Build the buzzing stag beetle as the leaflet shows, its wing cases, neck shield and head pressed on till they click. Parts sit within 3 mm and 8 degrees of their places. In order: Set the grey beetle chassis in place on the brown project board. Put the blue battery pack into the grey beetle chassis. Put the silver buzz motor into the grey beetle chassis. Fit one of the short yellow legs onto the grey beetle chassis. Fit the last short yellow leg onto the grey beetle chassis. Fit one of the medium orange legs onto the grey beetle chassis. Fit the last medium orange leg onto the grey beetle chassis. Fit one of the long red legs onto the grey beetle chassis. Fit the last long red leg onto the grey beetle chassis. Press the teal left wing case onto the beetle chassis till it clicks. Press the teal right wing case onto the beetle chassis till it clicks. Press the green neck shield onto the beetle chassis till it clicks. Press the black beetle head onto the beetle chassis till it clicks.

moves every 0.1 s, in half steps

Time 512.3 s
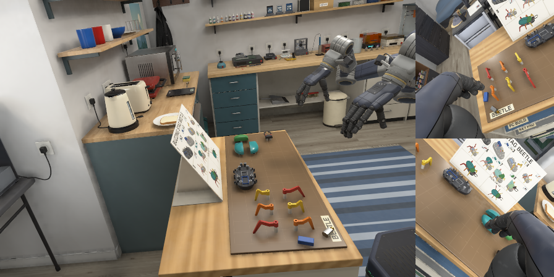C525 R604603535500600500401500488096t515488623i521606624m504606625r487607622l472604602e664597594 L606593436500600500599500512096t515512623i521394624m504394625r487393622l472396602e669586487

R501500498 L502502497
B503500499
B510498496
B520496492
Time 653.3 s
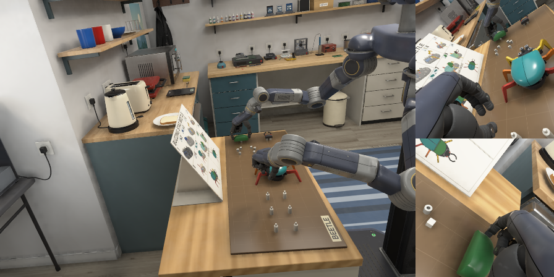C525 R528657581500600500400500504045t515506624i515587625m506544574r490540566l479539559e629624599 L539636455492597525530526408016t515469624i523438625m506438625r490460566l479461560e616617390

Rt503543491i504460492
Rm500500497r500500497l501500497
Rt503542490i503459490m500500497r500500497l501501497
Rm500500497r500500497
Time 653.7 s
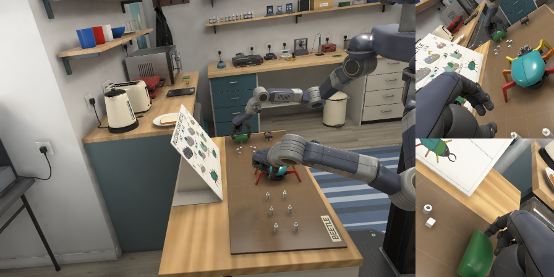C525 R528657581500600500400500504042t515508624i516587626m506544570r490540562l479539556e629624599 L539636455492597525530526408016t515469624i523438625m506438625r490460566l479461560e616617390

Rm500500497r500500497l500500498
Rm500500497r500501497l500500498
hold
R502494501i505459491m500500497r500501498l500501498
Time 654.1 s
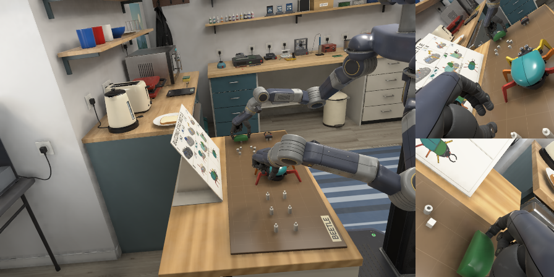C525 R528657581500600500400500504042t515508624i514587625m506544566r490541558l479540553e629624599 L539636455492597525530526408016t515469624i523438625m506438625r490460566l479461560e616617390

R502482501
R505472491
R514466473m500501498r499501499l500501499
R526464449
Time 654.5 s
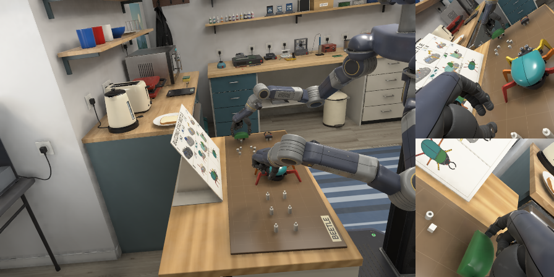C525 R529652578500600500400500504042t515508624i515587625m506544563r490541557l479541551e628623599 L539636455492597525530526408016t515469624i523438625m506438625r490460566l479461560e616617390

R534466425
R541470410r500502499e485498493
R542472406e479494491
R543472404e470494486
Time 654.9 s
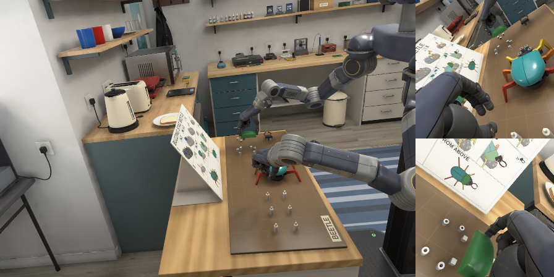C525 R537644560499600500400499504043t515508624i515587625m506545562r490543556l478542551e626624597 L539636455492597525530526408016t515469624i523438625m506438625r490460566l479461560e616617391

R545472403e461494482
R545470403e453492478
R543470404500498500500e446486472
R542474403e441484465
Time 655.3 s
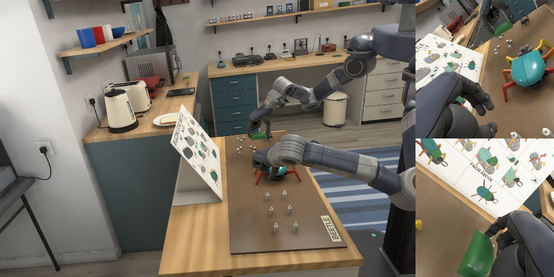C525 R546637538499600500400499504043t515508624i515587625m506545562r490543556l478542551e618623592 L539636455492597525530526408016t515469624i523438625m506438625r490460566l479461560e616617391

R542480403e438484456
R538500405e446490449
R528526410e460500448
R517544427e475508454
